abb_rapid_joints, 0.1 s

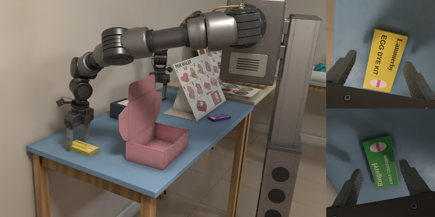R joints 80 43 -125 52 -51 18 32, 556 -538 38, 0 0 -100, -97 25 0, 62. L joints 80 13 -117 52 -55 6 -59, 646 209 47, 9 -2 -100, -25 -97 0, 78. Torso joints 836. Base. Camera -16 1344 629, 26 -91 -33, -95 -29 5
T_ROB_R: MoveAbsJ [79.6,43.2,-124.9,52.3,-50.5,17.7,32.4], vmax, fine, tool0;
T_ROB_R: g_MoveTo 61.8;
T_ROB_L: MoveAbsJ [79.6,12.6,-117.4,52.2,-55.3,6.4,-59.4], vmax, fine, tool0;
T_ROB_L: g_MoveTo 78.4;
Set_torso [836.3];
Set_base [0.0,0.0,0.0];

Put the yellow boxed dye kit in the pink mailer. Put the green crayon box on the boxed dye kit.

T_ROB_R: MoveAbsJ [78.2,42.8,-124.6,51.4,-49.7,17.7,32.6], vmax, fine, tool0;
T_ROB_L: MoveAbsJ [77.9,11.3,-118.0,50.9,-56.1,7.3,-59.4], vmax, fine, tool0;
T_ROB_L: g_MoveTo 75.4;
Set_base [0.1,0.0,0.0];
